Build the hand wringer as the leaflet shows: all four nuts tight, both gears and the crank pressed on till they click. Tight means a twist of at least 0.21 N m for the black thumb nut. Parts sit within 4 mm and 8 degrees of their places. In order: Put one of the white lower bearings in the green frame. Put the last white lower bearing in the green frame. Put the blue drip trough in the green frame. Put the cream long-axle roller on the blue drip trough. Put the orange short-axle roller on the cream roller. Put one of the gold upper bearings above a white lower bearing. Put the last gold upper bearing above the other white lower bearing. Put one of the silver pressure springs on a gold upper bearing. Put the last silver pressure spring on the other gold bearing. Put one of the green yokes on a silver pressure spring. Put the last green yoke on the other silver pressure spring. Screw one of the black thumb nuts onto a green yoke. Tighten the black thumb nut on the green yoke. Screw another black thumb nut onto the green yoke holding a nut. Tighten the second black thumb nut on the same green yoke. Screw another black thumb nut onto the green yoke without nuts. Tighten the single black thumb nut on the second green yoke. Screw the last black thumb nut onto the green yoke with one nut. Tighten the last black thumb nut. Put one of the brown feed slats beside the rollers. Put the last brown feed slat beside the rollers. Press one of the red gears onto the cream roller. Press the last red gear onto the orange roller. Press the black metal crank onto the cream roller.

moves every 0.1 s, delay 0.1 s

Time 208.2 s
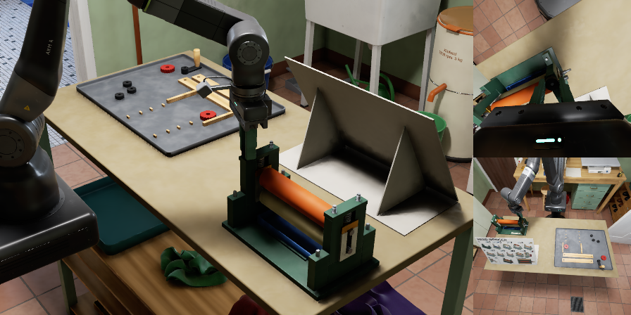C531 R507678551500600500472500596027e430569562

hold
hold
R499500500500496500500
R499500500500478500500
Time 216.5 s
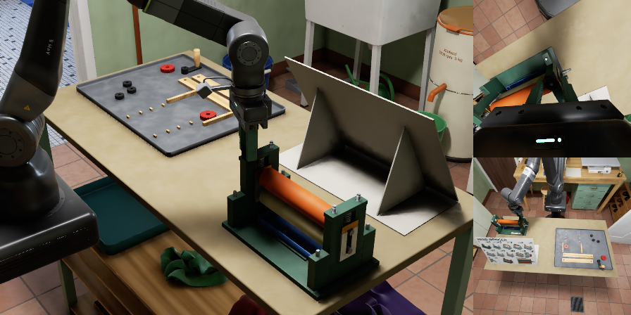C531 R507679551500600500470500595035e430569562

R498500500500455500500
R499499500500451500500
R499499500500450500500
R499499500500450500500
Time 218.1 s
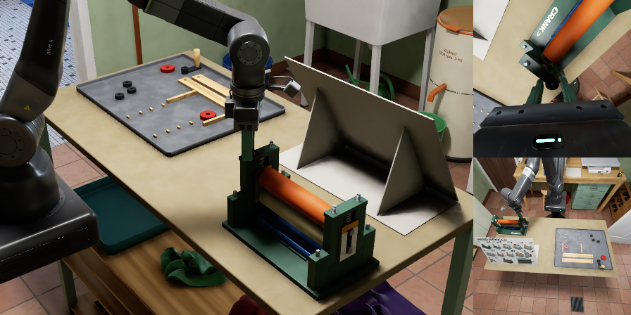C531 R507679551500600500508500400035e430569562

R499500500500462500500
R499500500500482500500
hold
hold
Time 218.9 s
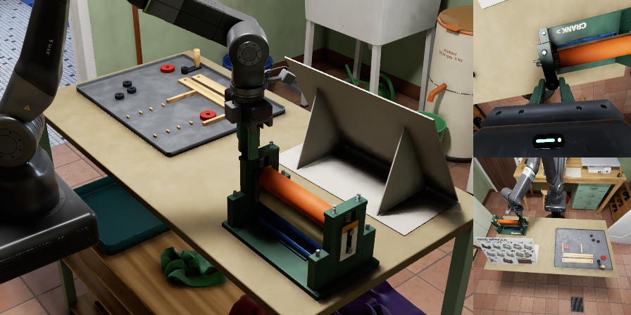C531 R507679551500600500550500413027e430569562

hold
hold
R498499500500512500500
R498499500500534500500
R498499501500549500500
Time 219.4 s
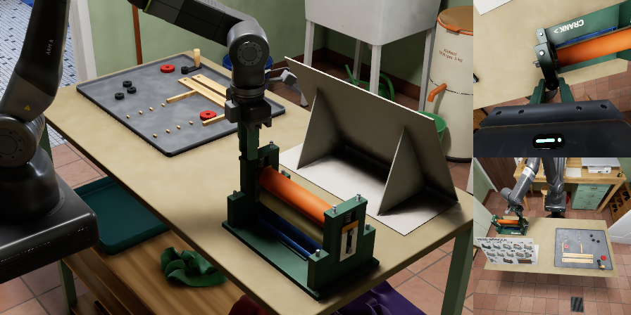C531 R507679551500600500529500404026e430569562

R498499501500553500500
R498499501500553500500
R498499501500553500500
R498499501500554500500
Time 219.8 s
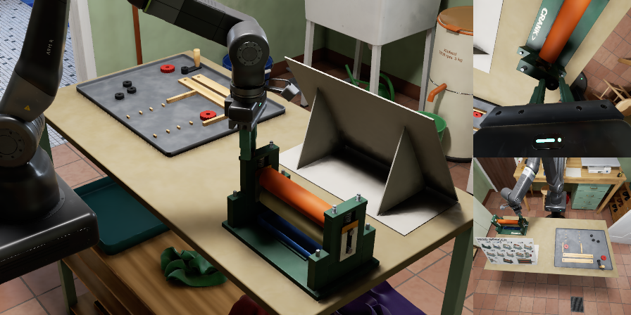C531 R507679551500600500451500413026e430569562

R498499501500554500500
R498499501500553500500
R498499501500553500500
R498499501500554500500
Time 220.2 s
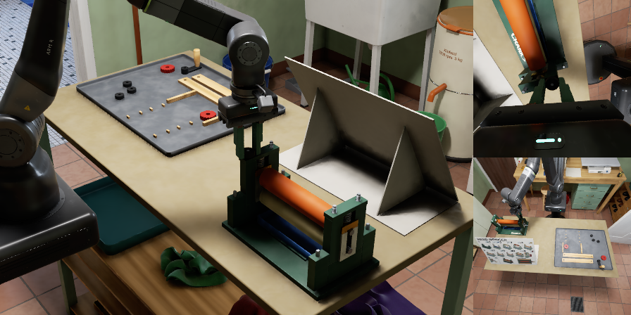C531 R507679551500600500403500475026e430569562

R498499501500554500500
R499499501500554500500
R499499500500554500500
R498499500500549500500
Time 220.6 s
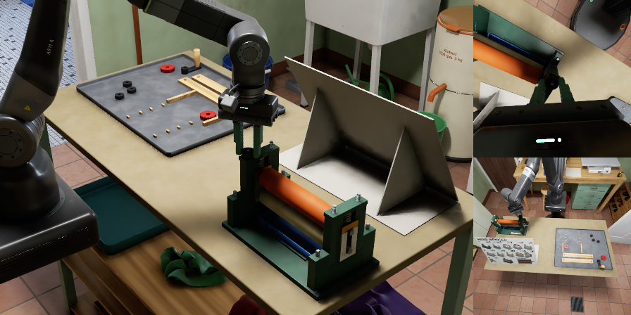C531 R507679551500600500414500552026e430569562

R498499500500538500500
R498499500500528500500
R498499501500520500500
R498499501500512500500
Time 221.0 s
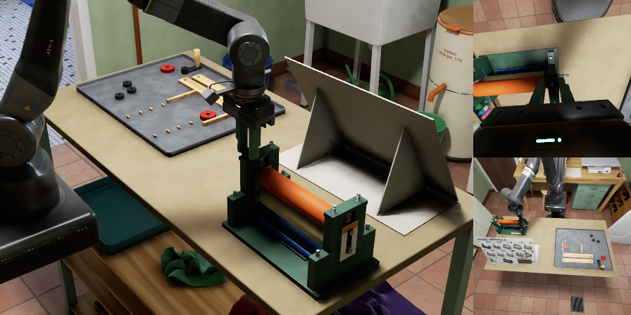C531 R507679551500600500445500584026e430569562

hold
hold
R498499501500508500500
R498499501500513500500
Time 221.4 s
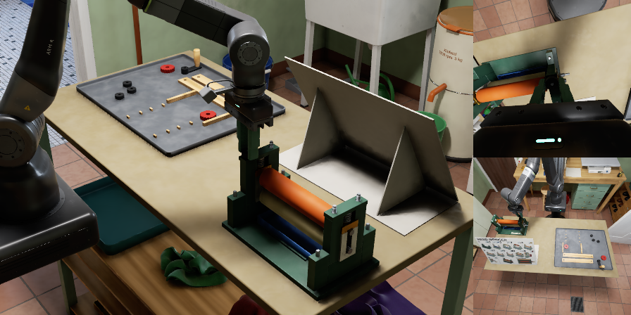C531 R507679551500600500452500588026e430569562

R498499501500510500500
hold
hold
R498499501500501500510
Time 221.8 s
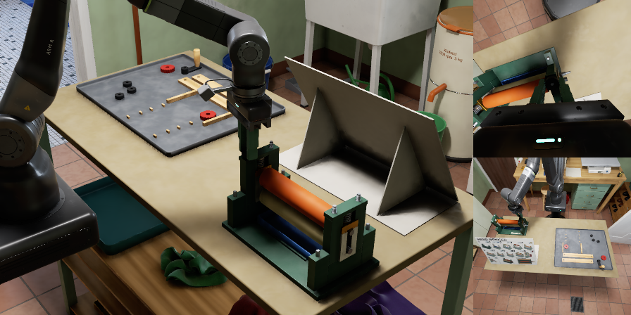C531 R507679551500600500459500591026e430569562

R498499501500501500509
hold
hold
R499499500
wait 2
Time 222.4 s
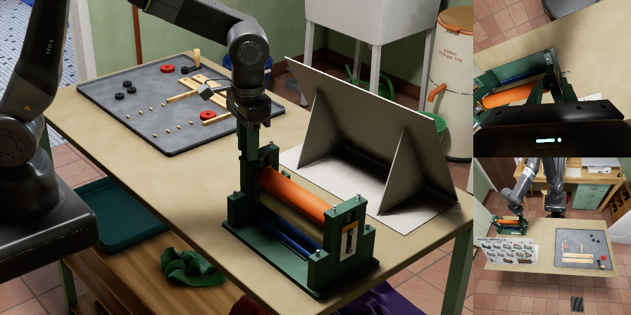C531 R507679551500600500460500592035e430569562

hold
R497486504500498500500
R493475511500496500500
R484481526500490499500
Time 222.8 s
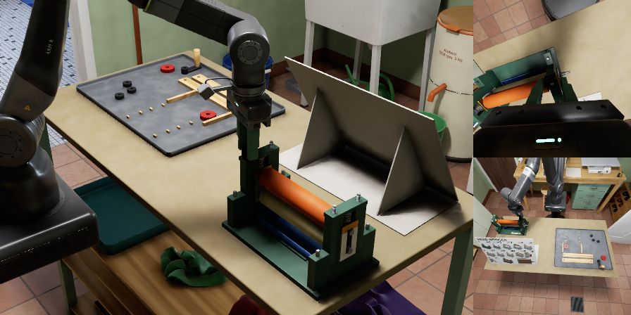C531 R506675552500600500458500591035e427568562

R477495541500485500500
R474503548500482500500
R473506548501482500500
R473507547501482500500
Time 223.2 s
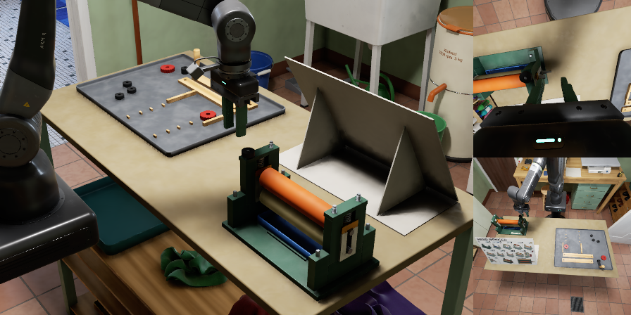C531 R497673570500600500439500579035e418565568

R473508547500482500503
R474510548500482500500
R474510547501483500500
R474510547501483501500
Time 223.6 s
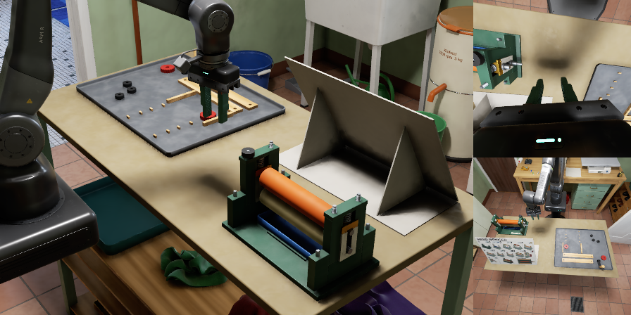C531 R487677591500600499420501560035e413564574

R473510547501482501500
R474511547501482500500
R474510547501482500500
R474510547500482500500
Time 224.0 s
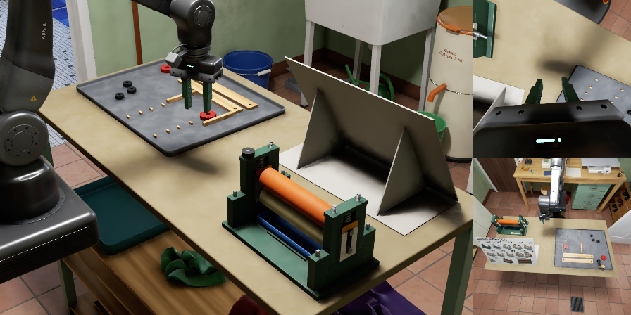C531 R476682611500600500407500536038e411565581

R474510547500482500500
R474511547501482500503
R474510547501483501500
R475510547501482501500
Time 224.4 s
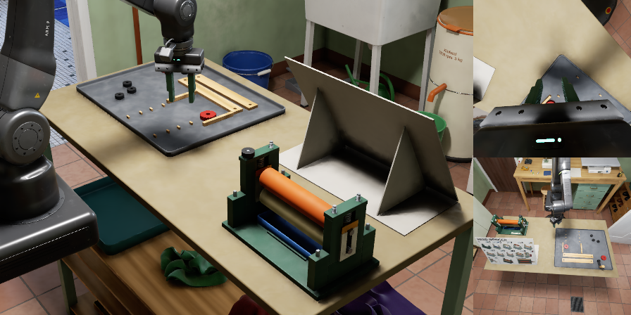C531 R465687632500600499400500510038e410567591

R475510547501482500500
R475510547501482500500
R474510547501482500504
R474511547500483500500
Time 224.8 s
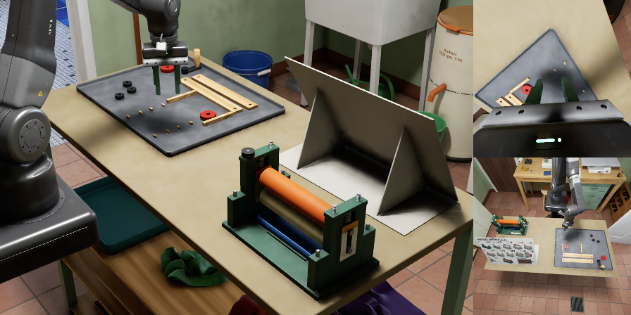C531 R455691653500600500402500482042e408572603

R474510547500483501500
R475510547501482501500
R475510546501482500500
R475510546501482500500
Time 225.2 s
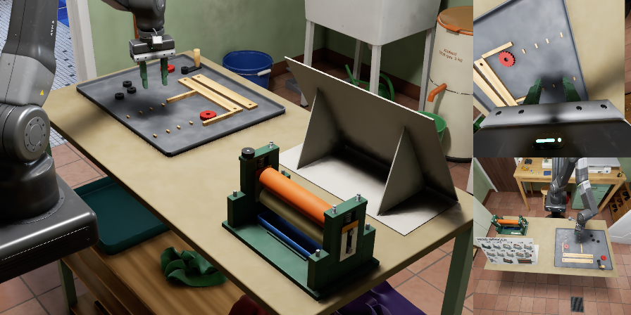C531 R444696674500600499410500457042e405578617

R475510546501482500503
R475510546501483500500
R474510545500483501500
R474511545500482501500
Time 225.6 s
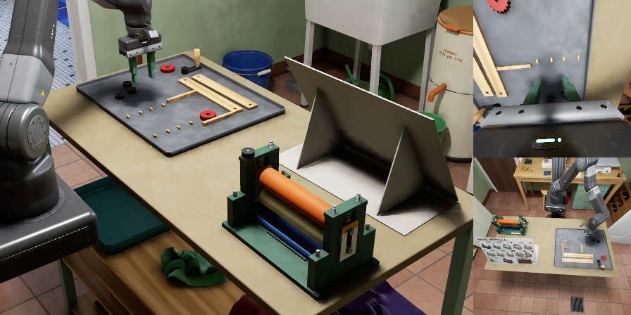C531 R433701695500600499424500435043e401588630

R475512545501482500500
R476512544501483500500
R477512542501483500500
R481513534501486500500
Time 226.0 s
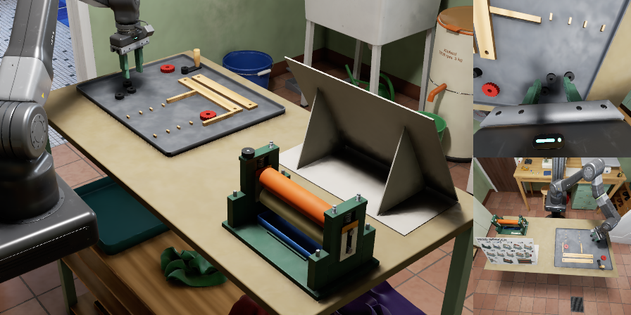C531 R423706716500600499445499417045e396600643

R485513525501489500500
R492511513501494501500
R497510504
R500505499
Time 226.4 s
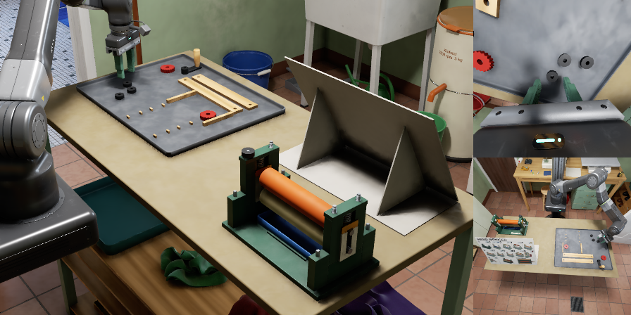C531 R418712725500600500456500410045e394608648

hold
hold
R500499499
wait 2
R500499498500499499500
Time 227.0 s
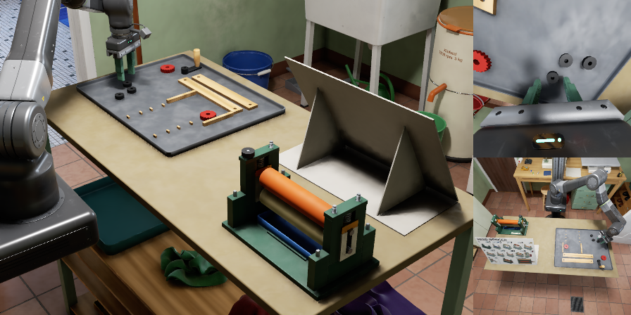C531 R418713725500600500456500410045e394608649

R501499497
R500498498500500500500
hold
R500499499
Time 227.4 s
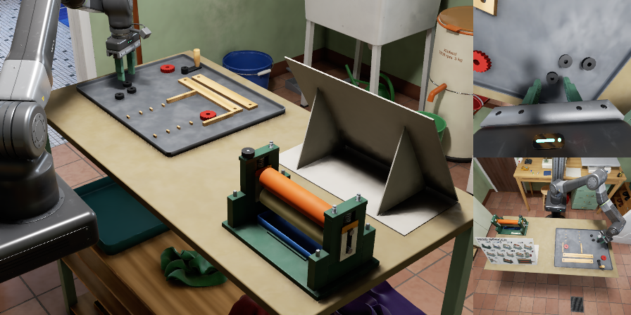C531 R418713725500600500457500410045e394608648

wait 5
R500510498
R500520498
R500518499
R500509499
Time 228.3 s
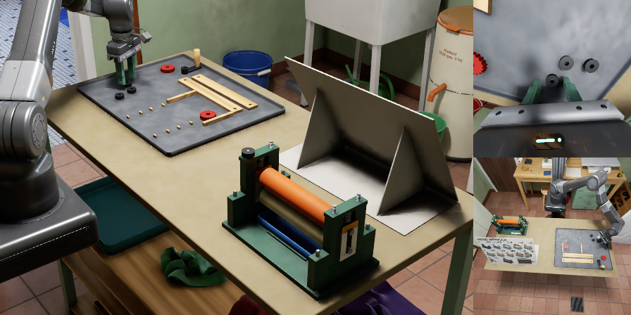C531 R418719725500600500457500410045e394611650

R500503499
hold
hold
R500499498500500500460
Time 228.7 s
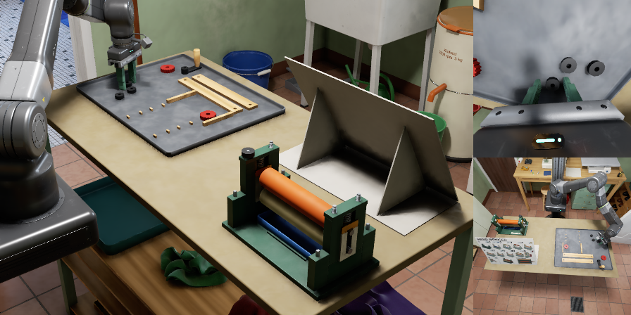C531 R418720725500600500457500410045e394611651

R499499498500500500460
R499498499500500500460
R500498499
hold
R500499499501500500473
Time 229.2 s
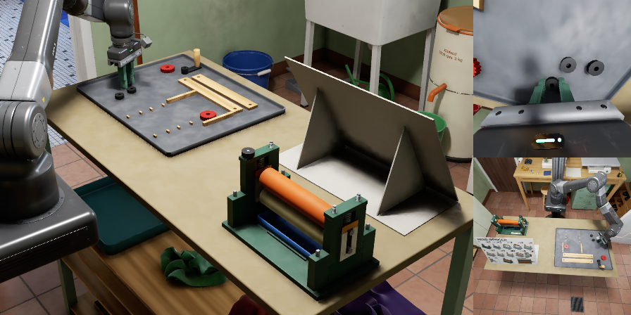C531 R418720725500600500457500410026e394611651

hold
R500499498500500500500
hold
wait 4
R502485495500497500500
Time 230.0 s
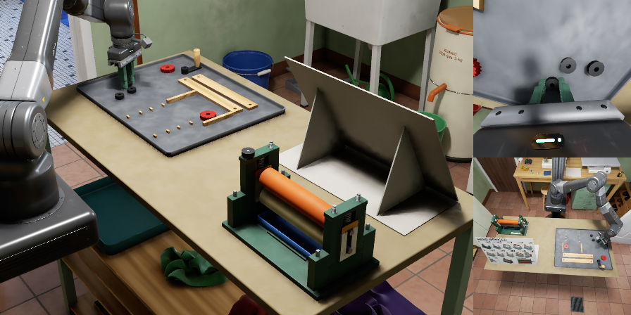C531 R418720725500600500457500410026e394611651

R506471489500492500500
R514466477500487500500
R521471465500484500500
R526476459500482500500
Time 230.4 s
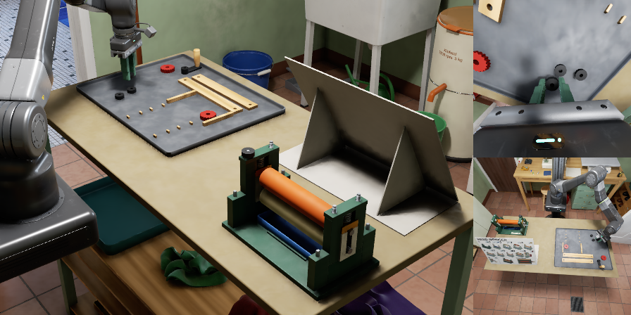C531 R425707713500600500477500403026e397599642

R528480456500481500500
R528483455499481500500
R528485455499482500500
R528486455500482500500
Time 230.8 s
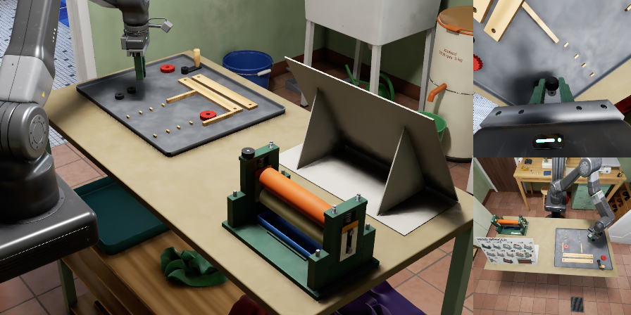C531 R436701697500600500502500400026e402587629

R529487454500482500500
R529488454500481500500
R529488454499481499500
R528488454499482499500
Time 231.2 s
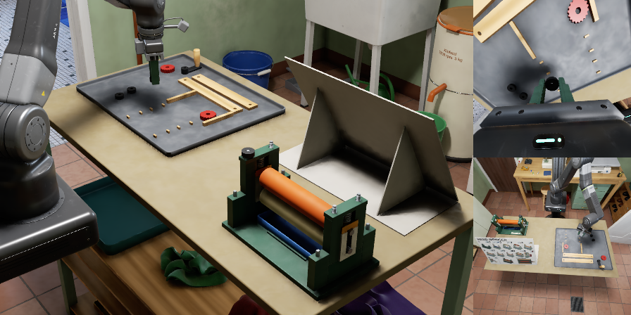C531 R448696677500600500530500404026e407579617

R528488454499482500500
R529488454500481500500
R529488454500481500500
R528489454499481500500
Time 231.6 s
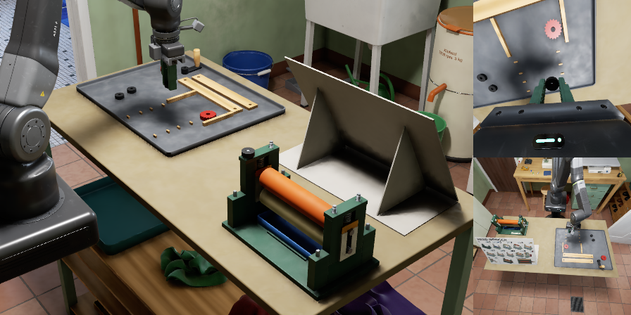C531 R460691657500600501555501417026e412573604

R528489454499481499500
R529488455500482499500
R528488455500482500500
R528489455499481500500
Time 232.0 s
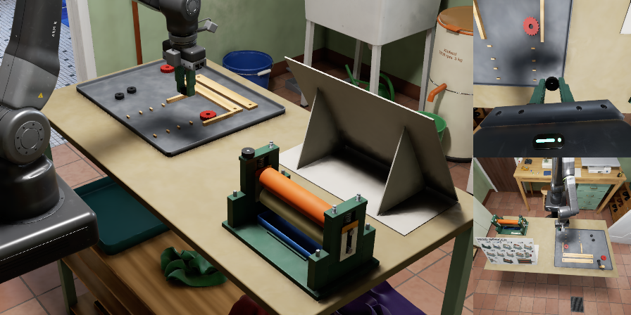C531 R472686637500600501576501435026e415569593

R529489454499481499500
R529488454500482499500
R528488455500482500500
R528489455499481500500
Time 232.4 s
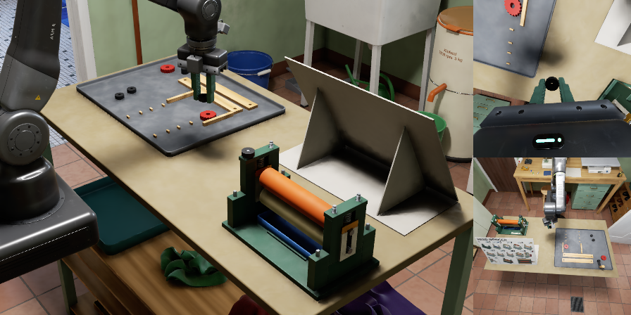C531 R484681617500600501591501459026e418567584

R528489455499481499500
R529488455500481499500
R529488455500481500500
R528489455499482500500
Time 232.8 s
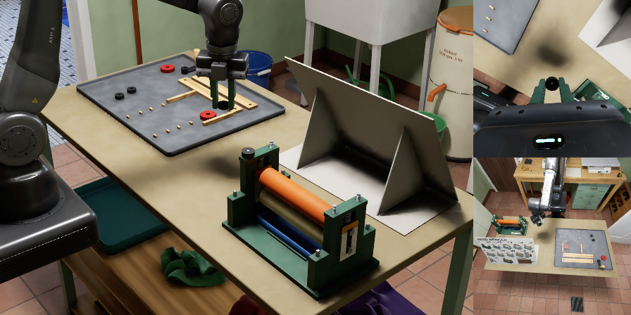C531 R497677597500600501599501487026e422567577

R528489455499482499500
R528489455499481499500
R528491455500481500500
R528492457500482500500
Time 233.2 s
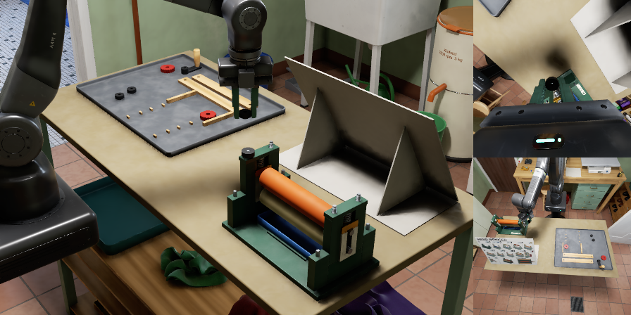C531 R509672577500600501599500515026e428569571

R526493458499483499500
R521497465499485499500
R516501474500489500500
R509505486500494500500
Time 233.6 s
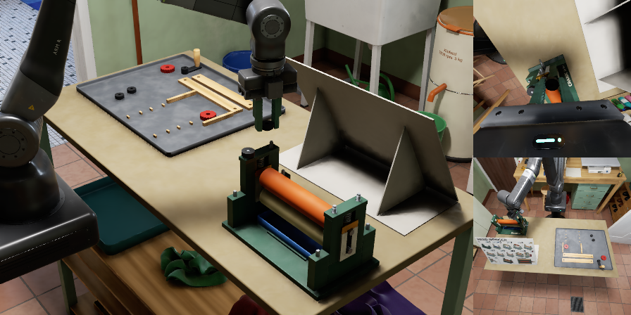C531 R519671561500600500593500536026e436572566

R502508495
hold
hold
hold
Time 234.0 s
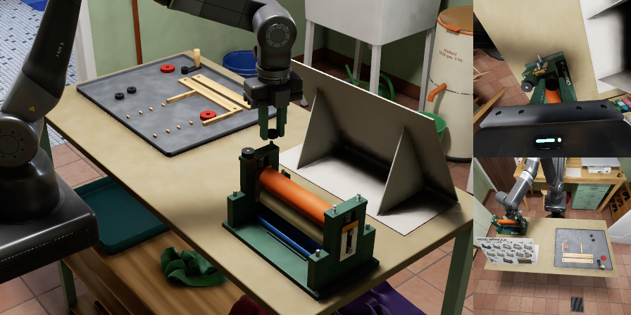C531 R519673560500600500593500538026e437573566

R498500500500499500500
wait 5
R499499501
R498499502
hold
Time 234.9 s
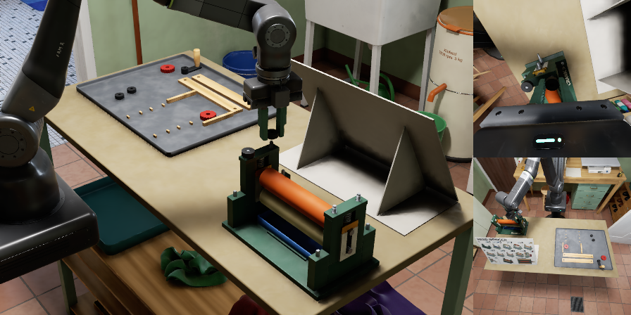C531 R519674560500600500592500538026e437573566

hold
R498499500
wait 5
R499502500
R499505500
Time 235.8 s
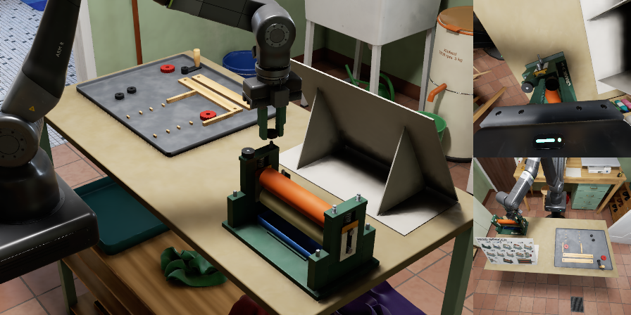C531 R519674560500600500592500538026e437573566

R498506500
R498506500
R499506500
R499507500
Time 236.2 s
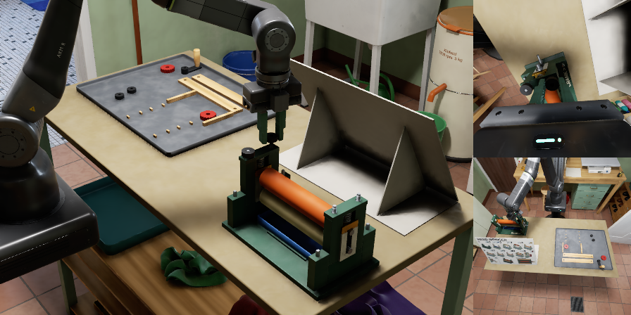C531 R519677560500600500592500538026e438574566

hold
R498500501
hold
hold
R498500501500522500500
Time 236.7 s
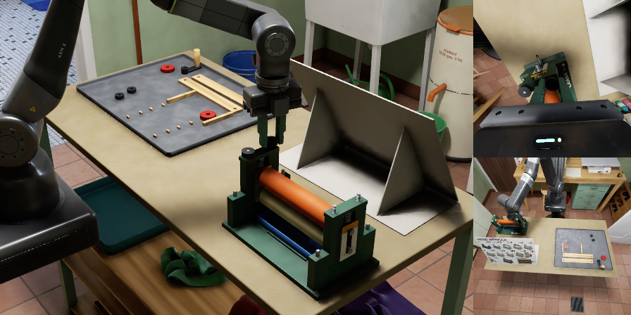C531 R519678560500600500592500538026e439574566

R498500501500544500500
R498500501500552500500
R498500501500553500500
R498500501500553500500
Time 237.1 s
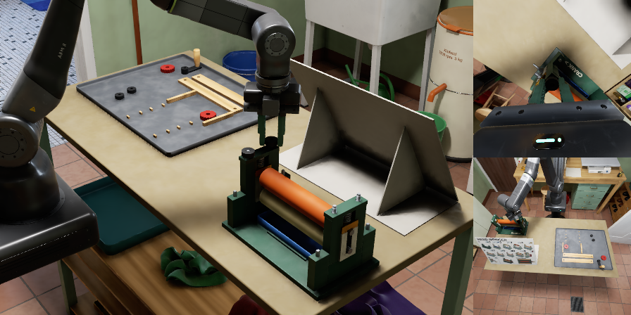C531 R519678560500600500595500468026e439574566

R498500501500553500500
R498500501500553500500
R498500501500553500500
R498500501500553500500
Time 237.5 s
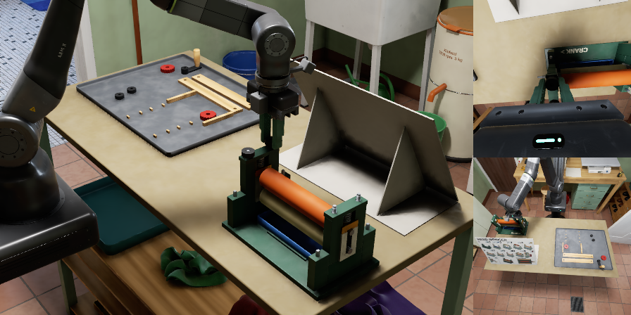C531 R519678560500600500544500410026e439574566

R498500501500553500500
R498500501500553500500
R498500501500553500500
R498500501500553500500
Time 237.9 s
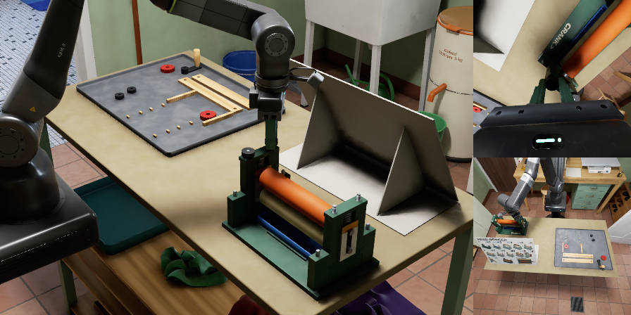C531 R519678560500600500467500406026e439574566

R498500501500553500500
R498500501500553500500
R498500501500553500500
R498500501500553500500
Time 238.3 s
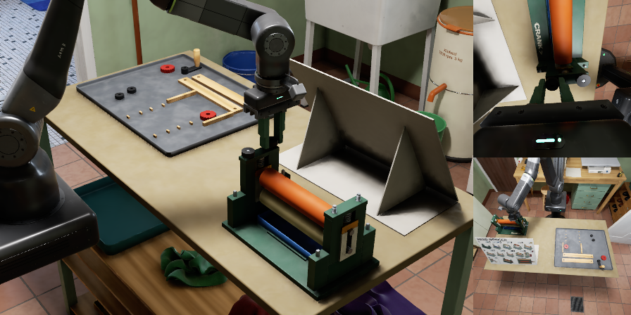C531 R519678560500600500409500458026e439574566

R498500501500553500500
R498500501500553500500
R498500501500553500500
R498500501500553500500
